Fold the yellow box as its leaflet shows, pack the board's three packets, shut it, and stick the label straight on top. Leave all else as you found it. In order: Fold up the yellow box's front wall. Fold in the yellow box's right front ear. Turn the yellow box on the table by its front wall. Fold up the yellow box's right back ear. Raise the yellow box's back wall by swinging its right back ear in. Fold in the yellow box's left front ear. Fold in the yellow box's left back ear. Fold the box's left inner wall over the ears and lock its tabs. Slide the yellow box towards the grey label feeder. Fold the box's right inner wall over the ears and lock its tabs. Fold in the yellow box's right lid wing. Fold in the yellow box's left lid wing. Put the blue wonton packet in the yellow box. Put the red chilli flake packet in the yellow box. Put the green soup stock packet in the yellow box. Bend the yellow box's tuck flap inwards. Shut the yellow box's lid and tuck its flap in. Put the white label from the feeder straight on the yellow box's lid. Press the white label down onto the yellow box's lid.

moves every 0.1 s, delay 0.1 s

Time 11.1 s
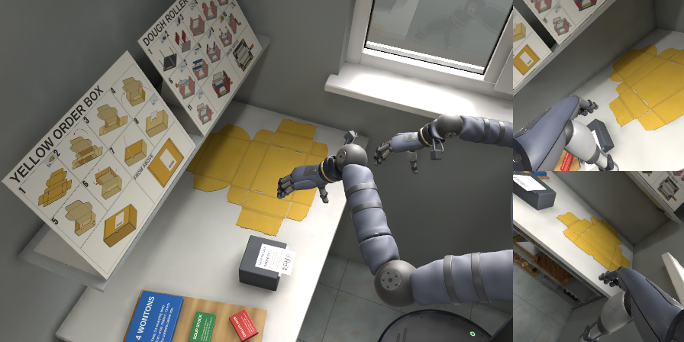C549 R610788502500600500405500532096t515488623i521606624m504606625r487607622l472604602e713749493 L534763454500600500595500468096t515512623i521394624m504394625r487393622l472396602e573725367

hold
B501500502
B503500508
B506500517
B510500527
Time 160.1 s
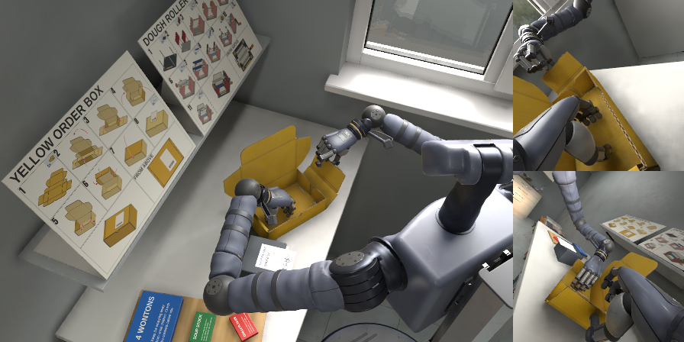C549 R554791503453585476432448449031t516515607i516578608m506544575r490540566l479539560e661781497 L519815472498600505414501449050t515486624i521421625m504421625r487420622l472418609e481771384

R541498524516502498500e540484499
R535498519513501498500e536484498
R516499511507500499500
hold
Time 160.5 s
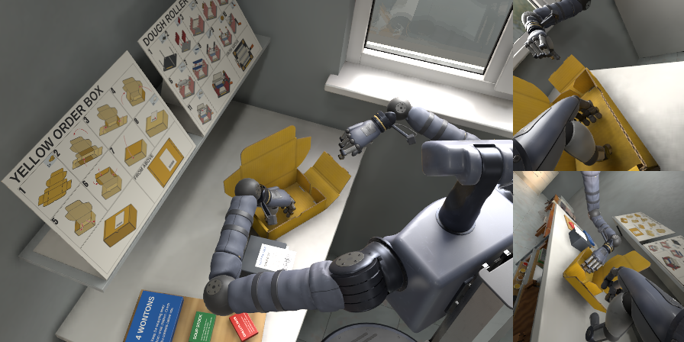C549 R574791514455589500429464439030t516516607i516578608m506544575r490540566l479539560e678775497 L519815472498600505414501449050t515486624i521421625m504421625r487420622l472418609e481771384

R495503503 Lt502500501
R496503503499500499500
hold
hold
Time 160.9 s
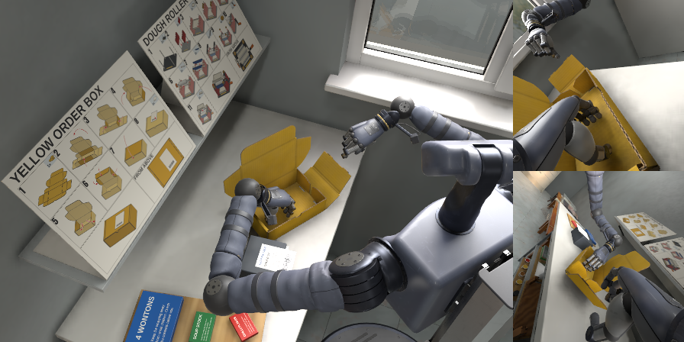C549 R575791514455589501429465438030t516516607i516578608m506544575r490540566l479539560e679774497 L519815472498600505414501449050t515486624i521421625m504421625r487420622l472418609e480771384

hold
R496503503 Li499499500
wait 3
Rt500499502i500502504m500500502
Rt501493510i500510512m499503517r500499509l500499503
Rt502484516i502520516m498516538r498507535l501499520
Rt497477513i505521512m498548546r496537553l498518543 Lt502501501i499500501
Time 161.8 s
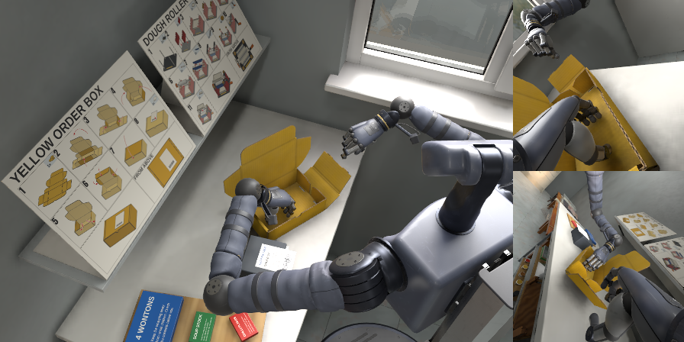C549 R575791514455589501429465438034t516514611i516582613m506543580r490539568l479538560e678774497 L519815472497600505414500449050t515485624i521420625m504421625r487420622l472418609e480771384

Rt499480506i505515504m499558532r495562543l493553542
Rt499488500r498553520l490562522
Rt500495499i501502499m500522500r502532502l495543502 Lt503501501i500500501
Rm500507499r502514498l500519494
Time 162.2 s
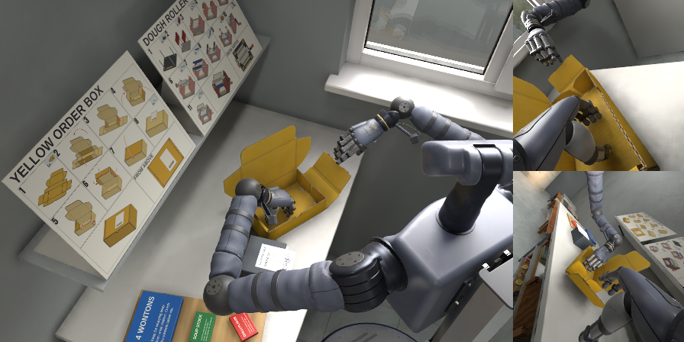C549 R575791514455589501429465438096t516490624i520604625m504599626r486593623l473583609e678774497 L519815472498600505414500449050t515486625i521421625m504421625r487420622l472418609e480771384

Rl501508496
hold
R498502504500501499500t500505501i501497500m500494500r500494500l500495502 Li500499500
R499502504501501498500t500512502i501491500m500488500r500488500l500491504 Lt503501500
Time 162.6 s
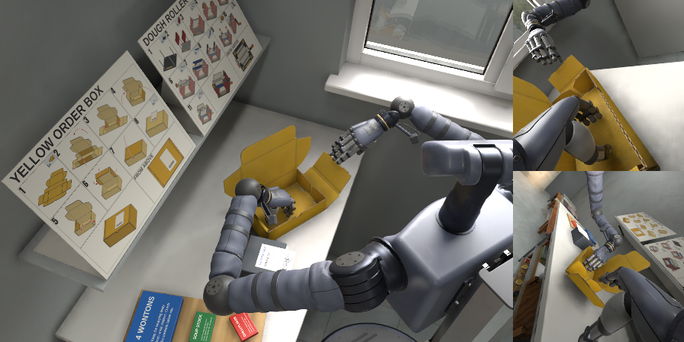C549 R575791514455589501429465438096t515488623i520601626m504606625r488607621l472603603e678774497 L519815472498600505414501449050t515486625i521421626m504421625r487420622l472418609e480771384

R500501504502501496500t500515501m500488500r500488500
R501501504502501495500t500511500i500495498m500489500r500490500l500495502
R501501504502501496500t500503500i500500499m500495500 Li499499501
R501502504502502496500t500501500m500499500
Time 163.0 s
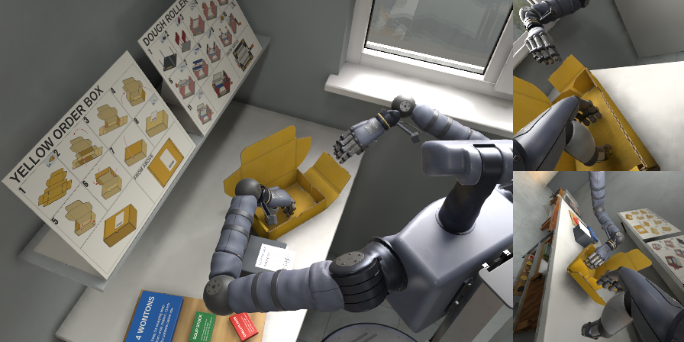C549 R577790515459591505427470439075t515503625i521592626m504593625r488593621l472593607e679772497 L519815472498600505414501449050t515486624i521421625m504421625r487420622l472418609e481771384

R501502504503502495500t500507500i500496500m500498500
R501502504503501495500t500501500i500499500m500499500
R500502504502501496500t500506500i500496500m500497500
R500502504502501496500t500498500i500499500m500499500 Lt502500501
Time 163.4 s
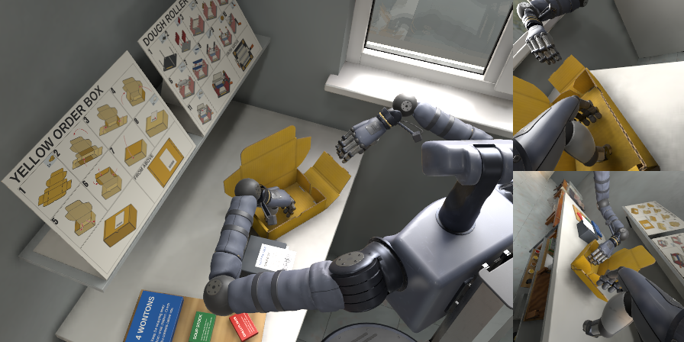C549 R579790516465593510424478439068t515507625i521590625m504590625r488590622l472592608e680770498 L519815472498600505414501449050t515486624i521421625m504421625r487420622l472418609e481771383

R500504504502501496500i500499500
R500508504502501497500m500501500
R500515504501501498500
R497523502t500499500
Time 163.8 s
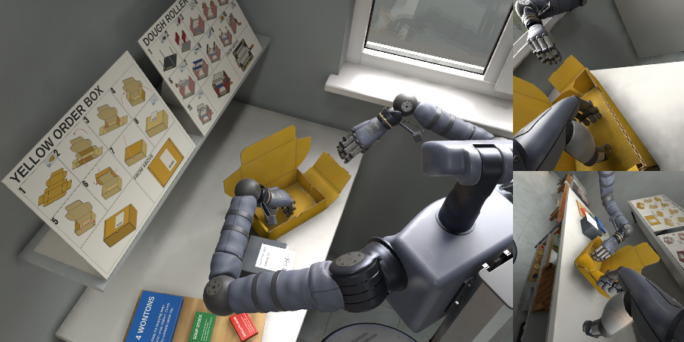C549 R580791516470594513422483440068t515506625i521589625m504589625r488590622l472592608e681769498 L519815472498600505414501449050t515486624i521421625m504421625r487420622l472418609e481771383

R491527500498499502500 Lt503500502
R483522495494497507500
R477516491491496512500
R475514490490495514500 Lt503500501i500499501
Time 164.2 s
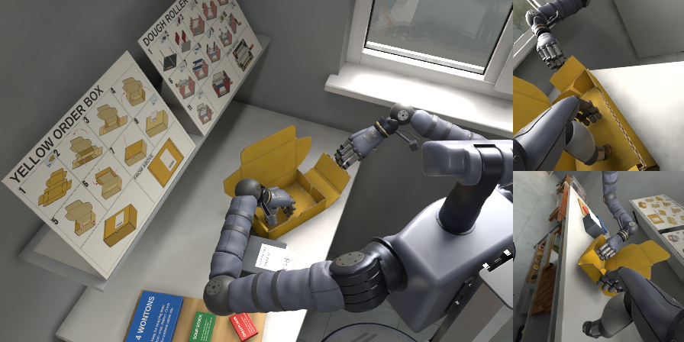C549 R578800515465593510424478439069t515505625i521589625m504588625r488590622l472592608e680774496 L519815472498600505414501449050t515485625i521421625m504421625r487420622l472418609e480771384

R476512491489494513500t500504500i500495500m500496500r500495500l500495501
R479509491488495512500
R482506492487496512500r500495500
R483505492486496511500t500501500i500499500m501500500 Lt503500500
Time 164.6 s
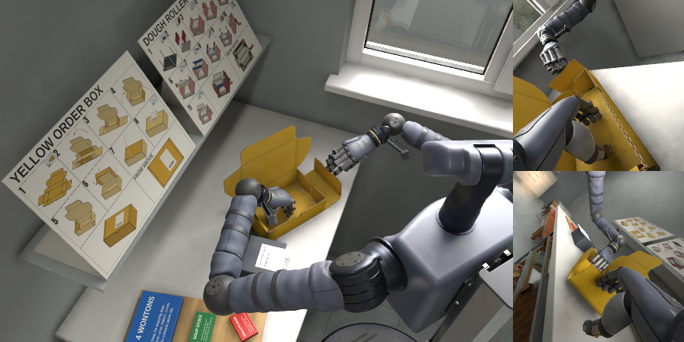C549 R569803509446584492435453440063t515507625i521585625m503585625r488586622l472588609e674784491 L519815472498600505414501449050t515485625i521421626m504421625r487420622l472418609e480771384

R482503492486496510500i500501500r500501500l500501500
R482502492485496509500r500501500
R481502491484497508500e480512494
R478502491483498506500i500502500 Li499498500
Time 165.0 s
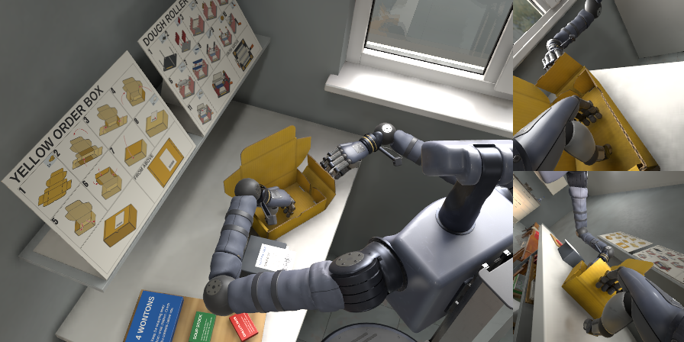C549 R563803504436572474447433448061t515508625i521584625m504585625r488585622l472588609e666791487 L519815472498600505414501449050t515486625i521421626m504421625r487420622l472418609e480771383

R479502492485498504500
R486502496492499502500
Ri500502500
hold
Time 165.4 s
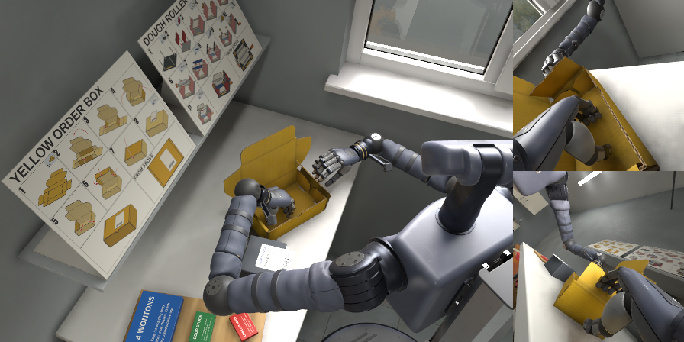C549 R555803499431558456455418463062t515508625i521585625m504585625r488586622l472588609e658795485 L518815472498600505414501449050t515485624i521420625m504421625r487420622l472418609e480771383

L496526498
Ri500500499m500499500r500499500l500499500
R490499499500500495500t500503500i500498500
R481493493501501490500t500508500i500495500m500498500r500494500l500495500 Lt503501501i500500501
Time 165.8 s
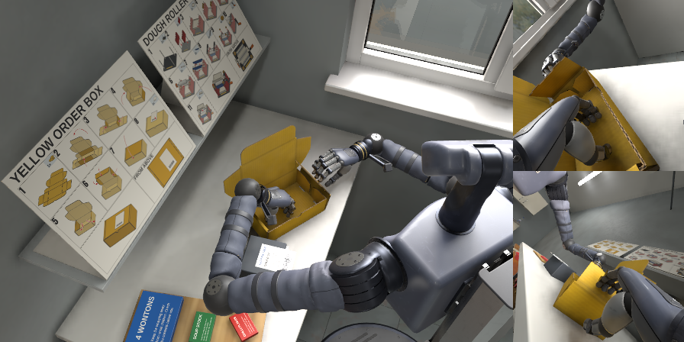C549 R555803499431558456454419463062t515508625i521585625m504585625r488585622l472587609e659795485 L519815472498600505414501449050t515485624i521420625m504421625r487420622l472418609e480771384

R476491489504501487500t501518498i500490500m500495499l500494500
R476494488507500485500t502527495i500486499m500491499r500495500l500495500
R478498491509500484500t502524495i500486499m500490499
R482502493510500484500t499490501i500504501m500498501e492479519 Li499499500
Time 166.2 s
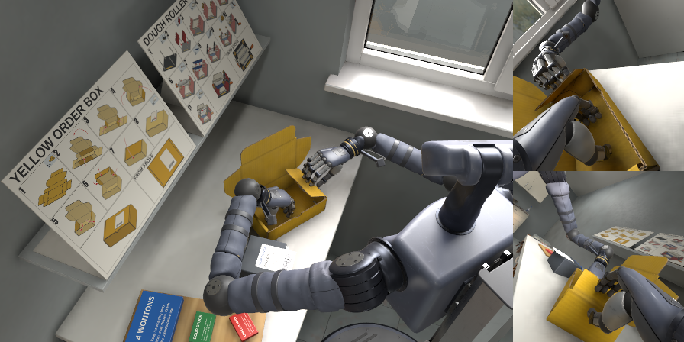C549 R547799493445574462439433457029t516530622i521571624m504578624r488579622l472581609e656790490 L519815472498600505414501449050t515486624i521421626m504421625r487420622l472418609e480771384

R486505495510500485500t498483503i500509501e492479518
R487508496510500485500i500509501m500501501r500497500l500497500
R490508499510501485500t499492501i500507501m500501501r500499500l500499500 Lt503499501
R493509501511501485500t500501500i500499500m500500501r500498500l500498500
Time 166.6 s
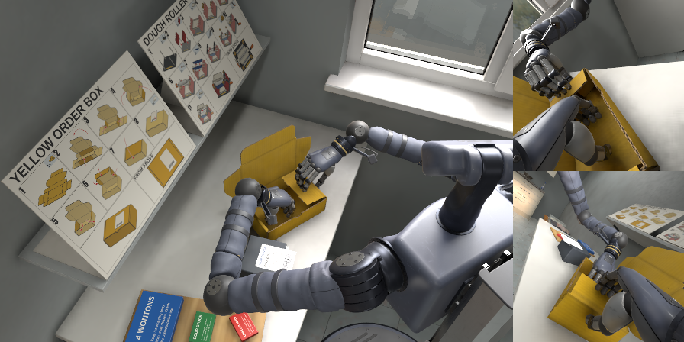C549 R544801491464590476426456448047t515515625i521578625m504576625r488578622l472579609e652781498 L519815472498600505414500449050t515485624i521420625m504421625r487420622l472418609e480771384

R494513503512500487500t501507499m499500500
R493516505513500489500t501512498i500494499m500498499r500496500l500496500
R493518508514501491500t501510498i500495499r500495500l500495500
R493521510516502494500t500506500i500497500m500498500
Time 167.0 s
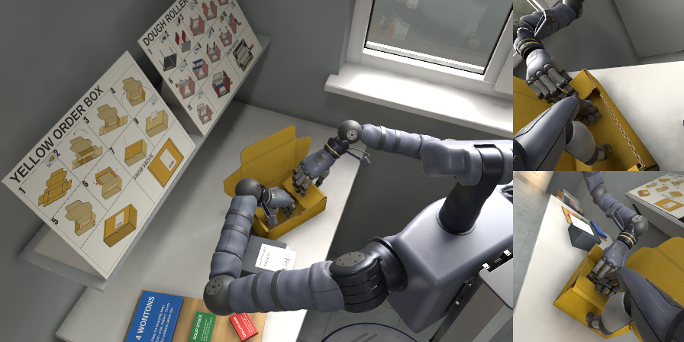C549 R543805491479597492421478443043t516519624i521577625m504577625r488576622l472578609e647775502 L519815472497600505414500449050t515485624i521420625m504421625r487420622l472418609e480771384

R494520512517502498500t499504500i500497500m500498500r500497500 Li500500501
R495518514517501501500t499503500i500497500m500498500l500498500 Lt503501500
R496513513516499503500t499503500i499495500m500498500r500498500 Li500501501
R497508510514497505500t500503500m500498500r500498500l501497500
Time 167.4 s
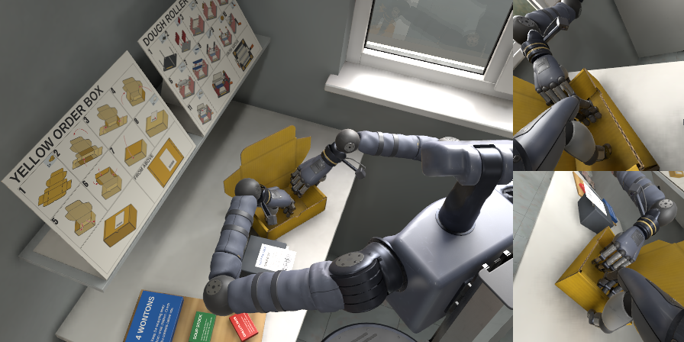C549 R542812497482596521419497442035t515525624i521575625m504574625r488571622l472573609e646773503 L518815472498600505414501449050t515485624i521420625m504421625r487420622l472418609e480771384

R497505509514496507500t500503500m500498500r500498500
R498505508514496507500t500504499i500495499m500497500r500497500l500497500
R498505508513496507500t500505499i500494499m500497500
R497504509513496507500t500505499i500493499m500497500r500498500l500498500 Lt503500501
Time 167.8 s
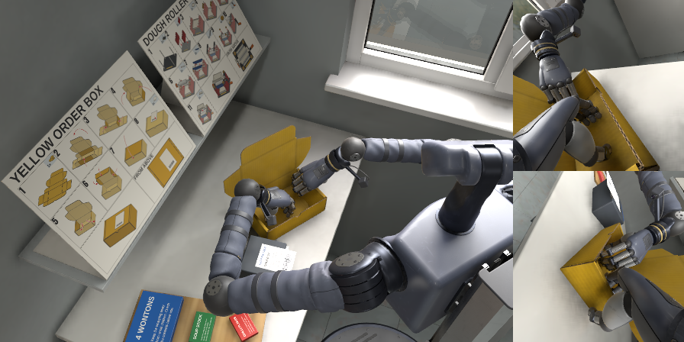C549 R541813500470587539422502437029t515529623i521573625m504571625r488568622l472570609e650775502 L518815472498600506414501449050t515486624i521420625m504421625r487420622l472418609e481771383

R498505509511497505500t501505499
R498505508508498503500t501505499i500491499m500497500r500498500l500498500 Lt503500502i499501501
R498505508505500501500t500506499
Ri500489498m500497499
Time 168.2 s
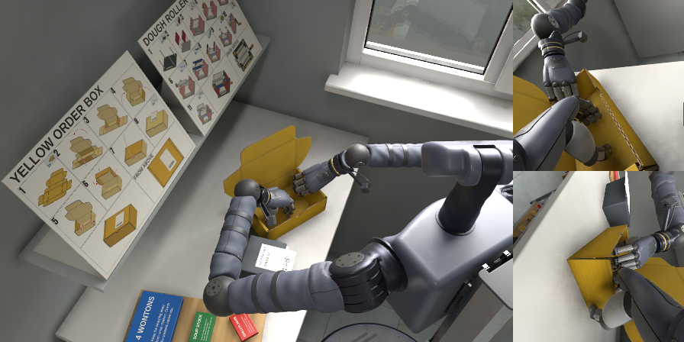C549 R540813501461577550425505434023t516533622i521573625m504569625r488566622l472568609e653776501 L518815472498600506414501449050t515485624i521420626m504421625r487420622l472418609e481771383

R498506507501502499500t500507498i499488498m500496499r500498500l500498500 Li500502500
R497506507502502499500t500508498i499487498m500495499
R498505507500500500500t500509497i499486498 Lt503501501
R498505508498497502500t500511497
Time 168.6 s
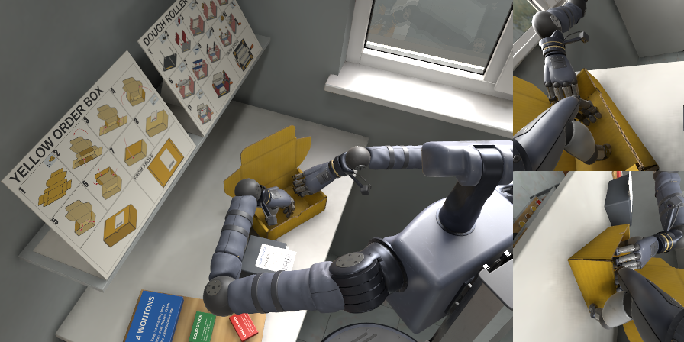C549 R540813501462576552424506435021t516534623i521573625m504568625r488564622l472566609e653777501 L518815471498600505414501449049t515485625i521420626m504421625r487420622l472418609e480771384

R499504509497495504500t500512496i500486497 Lt503502501
R499503509496493506500t500513495m500496498
R499503509496494506500t500513495i500484496m500495498e510492504 Lt503502500
R498502508496496505500t500513495i499483496m500494498
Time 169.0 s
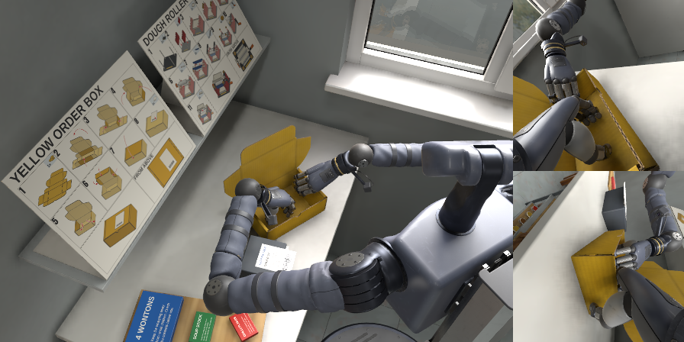C549 R541813502451575545430497428019t517536622i521573626m504568625r488564622l472566609e657776501 L519815472497600505414500449050t515485625i521421625m504421625r487420622l472418609e480771384

R497501507499498503500
R497501506502500502500t500514495i499481495m500492498r500498500l500498500 Lt503501501
R497502505505502501500t499515495
R497502505507503501500t499517494i499481495m500492498
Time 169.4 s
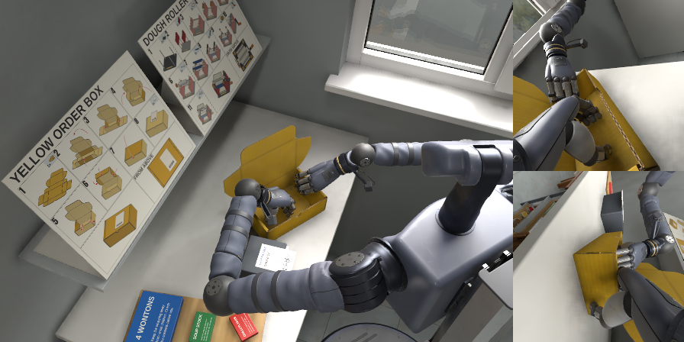C549 R541812502447572544432495427016t518537622i522571626m504566625r488563622l472565609e659775502 L519815472498600505414501449050t515486624i521421625m504421625r487420622l472418609e480771384

R497502505508503502500t499518493i498480494m501492497r500499500l501499500
R496502505509503502500t498519492i498479494m501491497r500498500l501499500 Lt503501501
R496503504507503502500t497520491i499478493m501490496l500498500
Rt496521490i499477493m500490496
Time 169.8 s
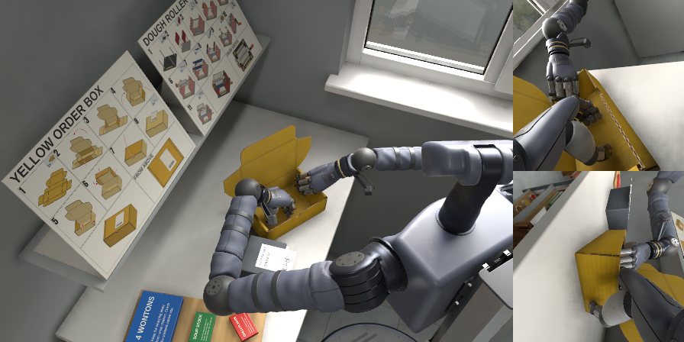C549 R541812502448567553429500429015t520538622i521570626m505565625r488561622l473563609e660777500 L519815472498600505414501449050t515486624i521421625m504421625r487420622l472418609e480771384

R497504505t496523489m500490496 Lt503500501
hold
hold
R497503506499498500500
R497503506495496500500t495523489i499477493m500490496r500499500
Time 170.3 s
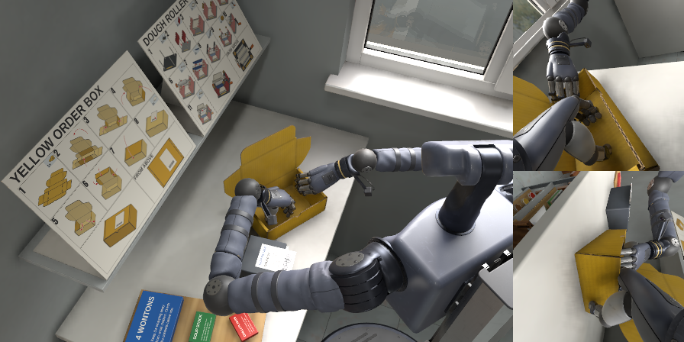C549 R541812502447567552429500429014t520538622i521569626m504565625r488561622l472562609e660778500 L519815472498600505414501449050t515486624i521421625m504421625r487420622l472418609e480771384

R497502507494496501500
R498502508493496500500
R497501507495497500500
Rt496523489m500491497r500498500l500498500
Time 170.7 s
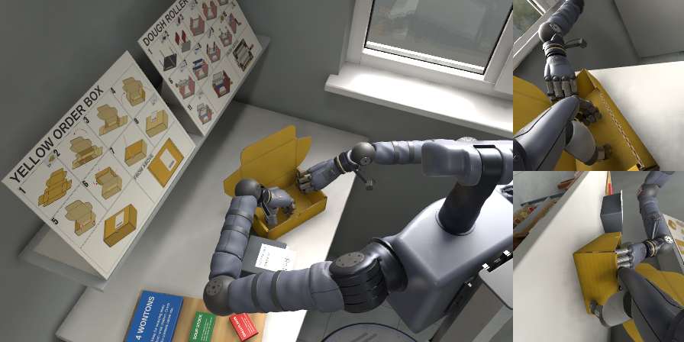C549 R541812502446573542433493426009t518540622i521565625m504562624r488560622l472562609e659773503 L519815472498600505414501449050t515485624i521420625m504421625r487420622l472418609e480771384

hold
hold
Rt495523489r500495498
hold
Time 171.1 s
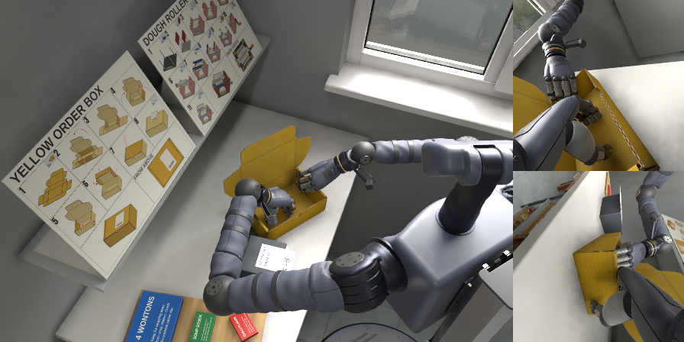C549 R541812502446573541434493425008t518540622i521564625m504561624r488559622l472560609e659773503 L519815472498600505414501449050t515485624i521420625m504421625r487420622l472418609e480771384

hold
hold
Li499502501
R496501505499499502500
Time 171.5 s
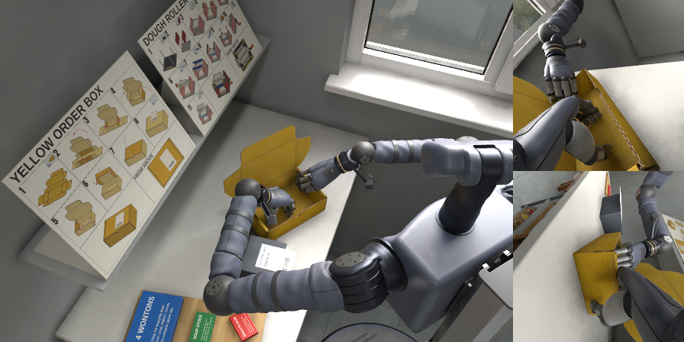C549 R541812502446573541434493425007t517540622i521563625m504561624r487558622l472560609e659773503 L519815472498600505414501449050t515485624i521420625m504421625r487420622l472418609e480771384

R497501505496497503500
R497500506493494504500 Li500502500
R497500506492493504500
R498500506492493504500t495523489i500486495m501495498r501498499
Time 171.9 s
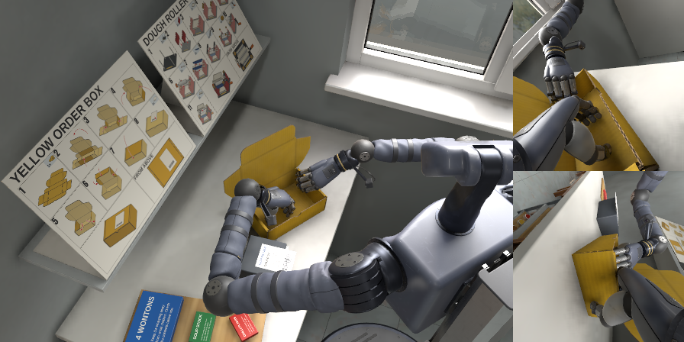C549 R541812502443574535437487424007t516538622i520561624m504559624r487557621l472560609e660772503 L518815472498600506414501449049t515484624i520420626m504421625r487420622l472418609e480771384

R499499505494494504500
R500499504 Lt503503501
Ri500488496m500497498 Li501505500
Lt503504501i501506500
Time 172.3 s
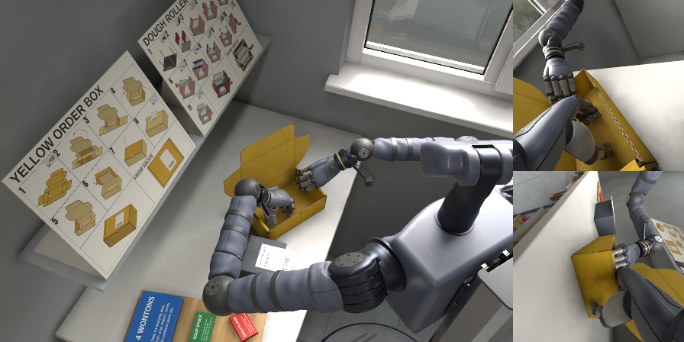C549 R540812503441574532438484423007t516537622i521561624m504559624r488557621l472560609e660772503 L518815472498600506414501449049t516483624i520419626m504421625r487420622l472418609e480771384

hold
Li501507500
Rt497518493i500492498m500497499 Lt502505501
Rt499505499i500498500m500499500r500499500
Rt500499500i500501500m500501500r500501500l500501500 Li501508500
Rt500498500i500502500m500502500r500503500l500503500
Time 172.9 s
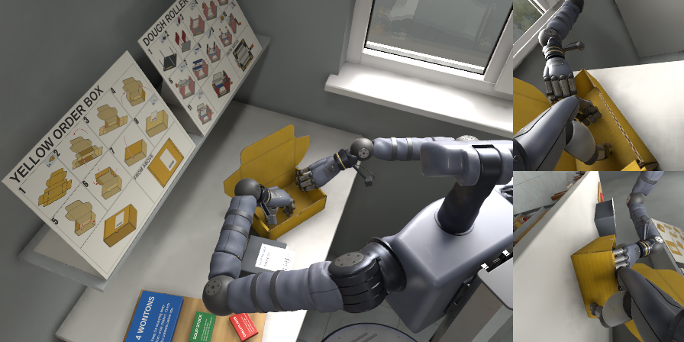C549 R540812503441574532438484423010t516536623i521562625m504559624r488557621l472560609e660772503 L518815472498600506414501449049t516484624i521419626m504421625r487420622l472418609e480771384

Rm500502499 Lt501505501
Li501508499
Ri500497499
Rt499500499
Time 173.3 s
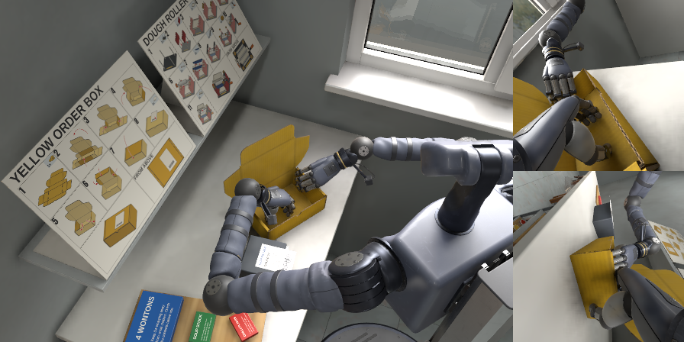C549 R540812503440574529440482422016t517534623i521567625m504563624r488560621l472563609e660773502 L518815472498600506414501449050t516485624i521420625m504421625r487420622l472418609e481771384

R500502503498499499500t498500499i500495498m500498499
R499503502499501494500i500494498e497489506 Lt501505501
R499503501500504490500t499496502i501500500m500502501r499502500l501502500
R498503500501506488500t500500501i500500501m500502501
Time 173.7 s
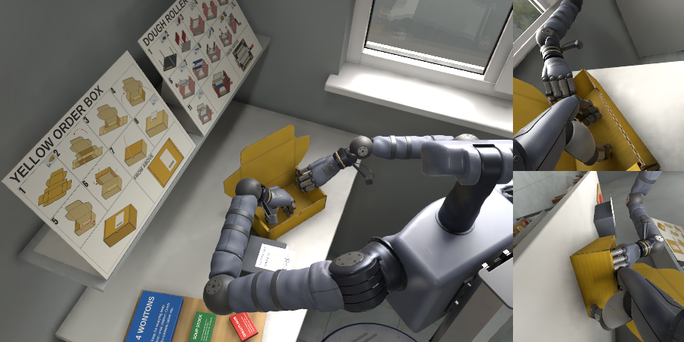C549 R541812503445577531437486423015t515534622i521566624m504563624r488560621l472563609e659771504 L519815472497600505414500449050t516486624i521421625m504421625r487420622l472418609e481771384

R497505499501507486500t501506499i500497500m501500500l500501500
R496505499501507486500t501510497i500494499m501497499 Lt500504501i500505501
R496505500501506488500t500495501i500497500m500500501r500504500l500503500 Lt500503501
R497504502501504492500t499491502m500501501
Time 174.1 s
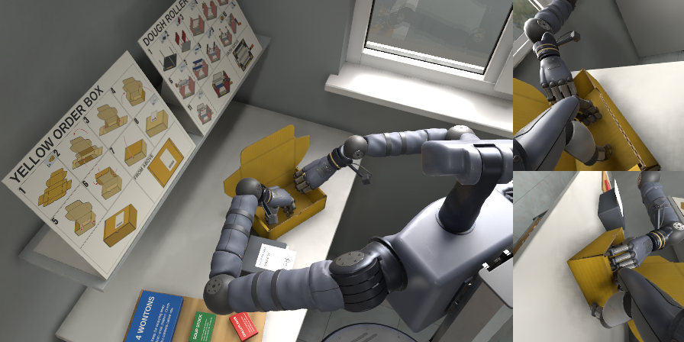C549 R541813502464585538428501430013t516537622i521567625m504564624r487562621l472564609e653765507 L519815472497600505414500449050t516486624i521422625m504421625r487420622l472418609e481771384

Rt500490502m500502501l500503500
Rt500496501i500497500m500501500
Rt500504501i500498500m500495500r500495500l500495500 Li501504500
Ri500499500r500495500l500495500 Lt500503500
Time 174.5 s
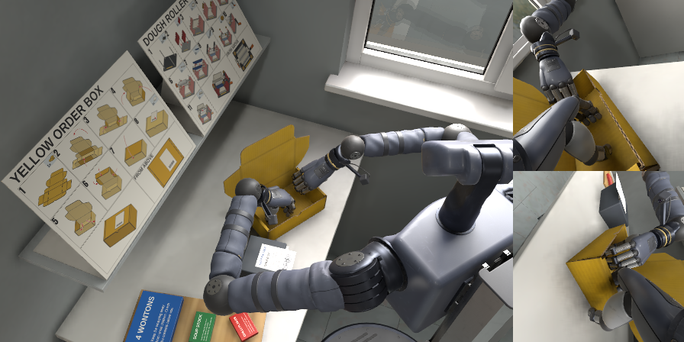C549 R541813502469586540427505432024t515528624i521568626m504566625r487566621l472568609e650764507 L519815472498600506414501449050t515486624i521422625m504421625r487420622l472418609e481771384

Rt500505500m500499500r500495500l500495500
Rt500506499m500501499r500495500l500495500
Rr500495500l500495500 Li501503500
Rt500504500r501500500l500495500 Lt500502501
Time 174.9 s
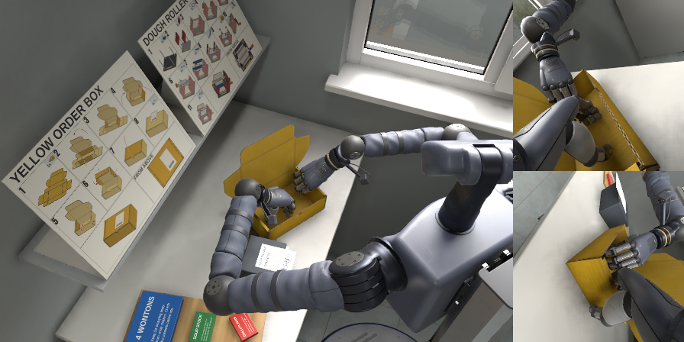C549 R541813502469586540427505432018t515534624i521568626m504565626r487561622l472561609e650764507 L519815472498600506414501449050t515486624i521422625m504421625r487420622l472418609e481771383

R497503503t500503500l500495500
Rt500499500i500497499r501500499
Rt501511496i500491498m500497499r500497499l501505500
Rt503523490i500484496m500493498r500496499
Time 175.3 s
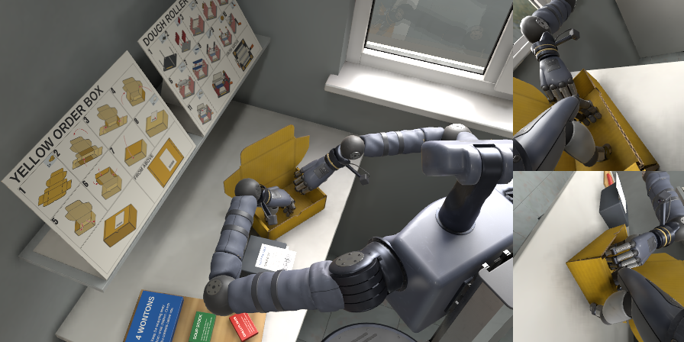C549 R541813502469586540427505432015t515536624i521567626m504565625r488561622l472556609e650764507 L519815472498600506414501449050t515486624i521421625m504421625r487420622l472418609e481771383

Rt504530485i499480494m500491497r500496499 Lt500502502
Rr500496499 Li502503501
Rt504527487m500494498r500496499l500498500
Rt503522490i500487496m500495499l500499500
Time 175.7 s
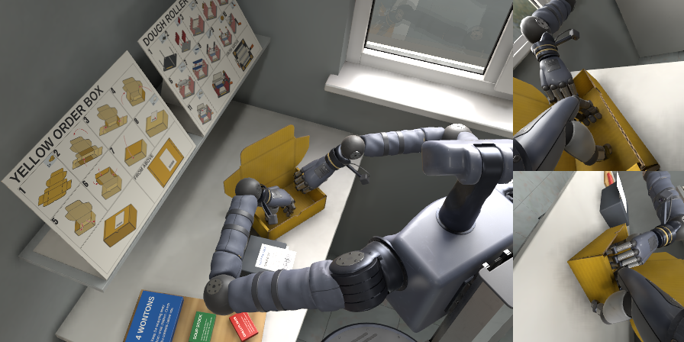C549 R542814502469586540427505432004t515542622i520561625m504560624r487559621l473561609e650764507 L519815472497600505414500449049t516486625i521422625m504421625r487420622l472418609e480771384

R496501501499499501500t503524488i500486495m501495498r501495498l500498500 Li501502501
R497501502496497504500t504526487
R497500502493494507500t504527486i500484494m501494497l500498500
R498500503493493509500 Lt499502500
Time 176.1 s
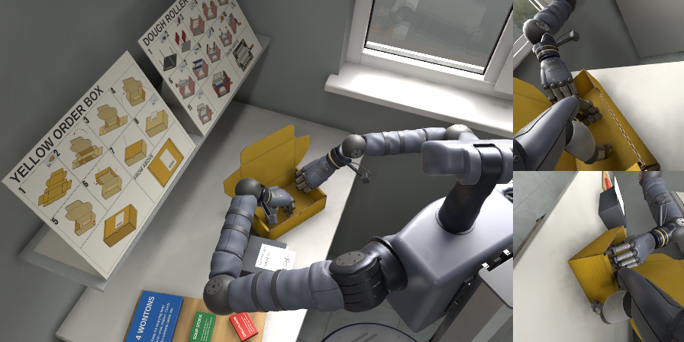C549 R542814502466586537428501430004t515542623i521561625m504560624r488558621l473559609e651765507 L519815472498600505414501449049t516485625i521422626m504421625r487420622l472418609e480771384

R497499503493494509500
Li501501500
Lt498502500
R497499501
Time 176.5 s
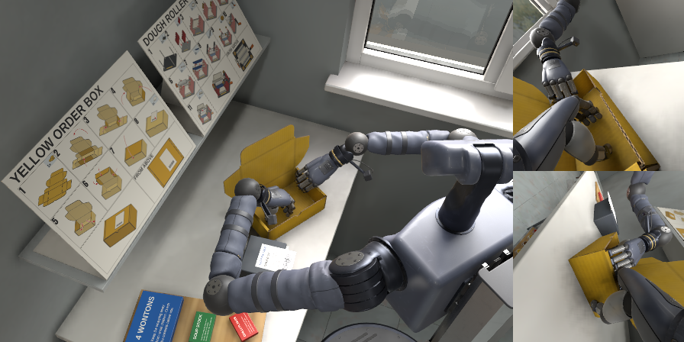C549 R541814503455585527434489426004t516542623i522561625m505560624r488558621l473559609e655768506 L518815472498600506414501449049t516485624i521421626m504421625r487420622l472418609e480771383

Li500501500
Lt498502501
hold
Rt501520491i499489496m500496498r500497499
Rt500506498i500497499m500499500r500499500
Rt500499500i500501500m500501500r500501500l500501500
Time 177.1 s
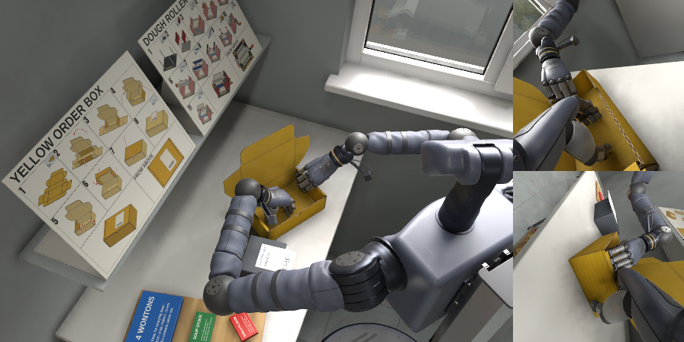C549 R541814503455585527434489426004t516541623i522561625m505560624r488558621l473559609e655767506 L518815472498600505414501449049t515485624i521421625m504421625r487420622l472418609e480771383

Rt500498500i500503500m500503500r500503500l500503500
hold
Rm500501500 Li501501501
Rt499501499i500499500m500498500
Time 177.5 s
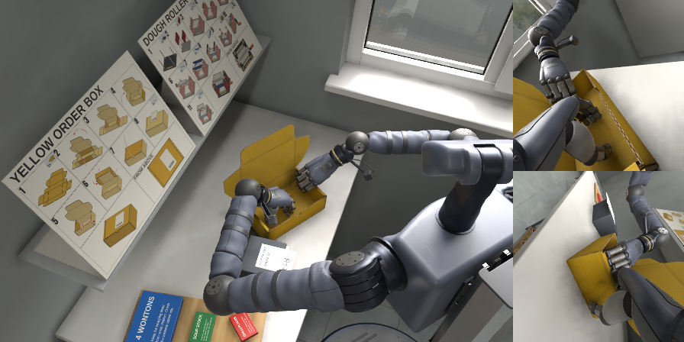C549 R541812502453584527435488425010t517538624i522563625m505562624r488560621l473561609e655767506 L519815472498600505414501449049t515485624i521421625m504421625r487420622l472418609e480771383

Rt499502499i500497500
R497503502500500500500m500498500
R497502502504501502500
R496502503508501503500 Li502501500
R496503503510502504500
